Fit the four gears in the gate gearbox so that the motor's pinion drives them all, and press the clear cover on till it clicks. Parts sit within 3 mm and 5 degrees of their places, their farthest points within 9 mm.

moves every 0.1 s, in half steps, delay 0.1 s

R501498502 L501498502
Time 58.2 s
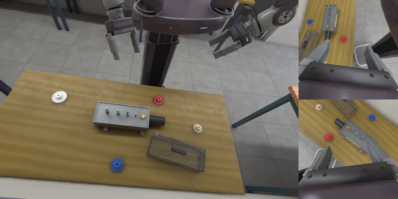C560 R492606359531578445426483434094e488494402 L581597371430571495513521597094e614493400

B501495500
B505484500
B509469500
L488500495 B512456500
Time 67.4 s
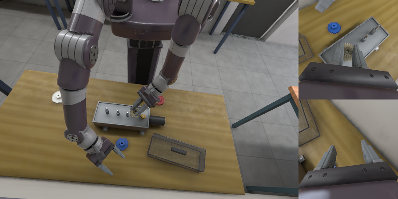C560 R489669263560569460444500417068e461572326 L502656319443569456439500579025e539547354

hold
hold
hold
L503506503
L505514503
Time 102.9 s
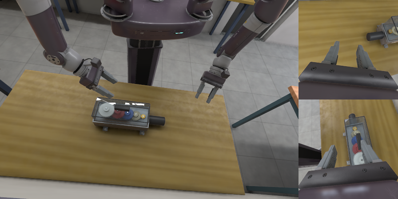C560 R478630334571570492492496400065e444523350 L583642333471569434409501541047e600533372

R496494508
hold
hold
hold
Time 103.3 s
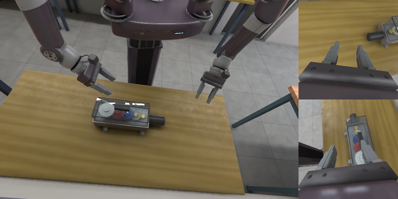C560 R477629336571570492492497400065e443521352 L583642333471569434409501541047e600533372

hold
hold
hold
hold
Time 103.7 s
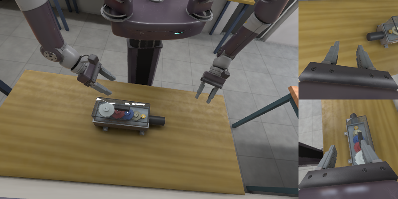C560 R477629336571570492492497400065e443521352 L583642333471569434409501541047e600533372

hold
hold
hold
hold
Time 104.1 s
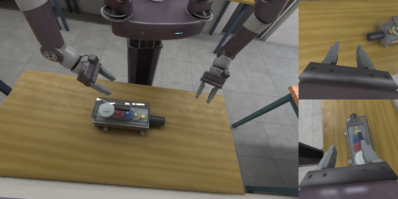C560 R477629336571570492492497400065e443521352 L583642333471569434409501541047e600533372

done
